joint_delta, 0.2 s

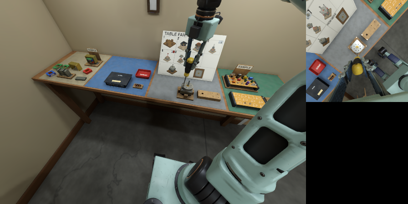R joints 36 22 63 81 -21 88 -120, 499 76 239, 3 -1 -100, -56 -83 -1, 31. Torso joints 194. Base. Camera -6 152 522, 61 14 -78, 22 -98 0

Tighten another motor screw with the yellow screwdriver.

R500500497508501492507469 B500500500
